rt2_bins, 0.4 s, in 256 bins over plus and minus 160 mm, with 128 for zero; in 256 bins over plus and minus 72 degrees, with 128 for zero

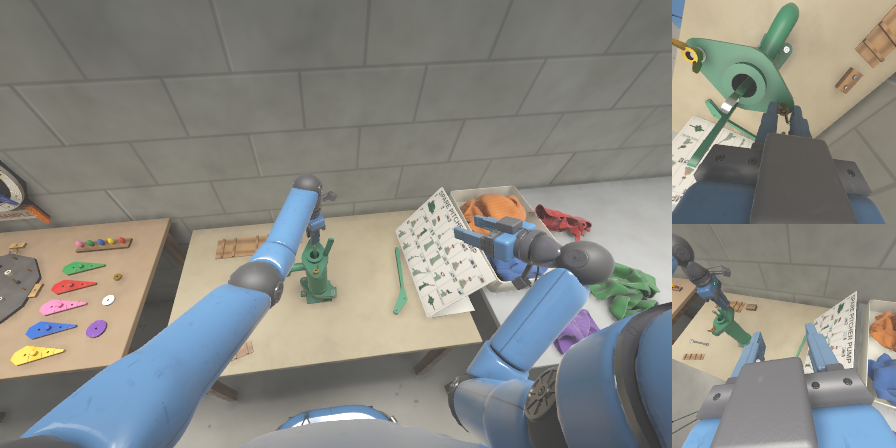R 475 -376 509, 79 36 -50, 42 -91 0, 60. L 652 6 293, 0 0 -100, 90 43 0, 21. Base. Camera 106 -9 1024, 63 -7 -78, -11 -99 0

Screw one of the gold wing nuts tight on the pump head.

0 128 128 128 128 128 128 95 128 128 128 127 128 42 225 128 128 128
